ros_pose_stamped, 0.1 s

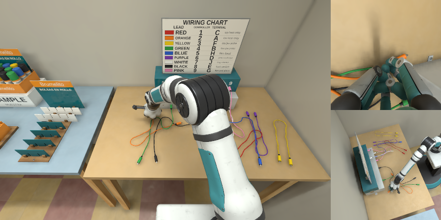R 674 273 851, 36 12 -93, 58 -81 12, 15, tips 0 24 106, 12 -4 147, 7 10 147, 5 -9 127, 23 9 80. Base. Head 0 45. Camera 23 188 1557, 71 0 -71, 0 -100 0
pose: {position: {x: 0.6739, y: 0.2727, z: 0.8514}, orientation: {x: -0.931, y: -0.310, z: -0.192, w: 0.000}}
gripper: {position: 0.0150}
thumb: {thumb_x: 0.0000, thumb_y: 0.0239, thumb_z: 0.1063}
index: {index_x: 0.0123, index_y: -0.0042, index_z: 0.1469}
middle: {middle_x: 0.0075, middle_y: 0.0099, middle_z: 0.1468}
ring: {ring_x: 0.0052, ring_y: -0.0089, ring_z: 0.1267}
little: {little_x: 0.0230, little_y: 0.0092, little_z: 0.0802}
base: {forward: 0.0000, left: 0.0000, turn_left: 0.000}
head: {pan: 0.001, tilt: 0.785}

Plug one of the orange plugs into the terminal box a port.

pose: {position: {x: 0.6735, y: 0.2727, z: 0.8524}, orientation: {x: -0.932, y: -0.309, z: -0.191, w: -0.001}}
gripper: {position: 0.0235}
thumb: {thumb_x: 0.0000, thumb_y: 0.0279, thumb_z: 0.0995}
index: {index_x: 0.0138, index_y: -0.0019, index_z: 0.1479}
middle: {middle_x: 0.0070, middle_y: 0.0090, middle_z: 0.1465}
ring: {ring_x: 0.0119, ring_y: -0.0160, ring_z: 0.1149}
little: {little_x: 0.0200, little_y: 0.0070, little_z: 0.0925}
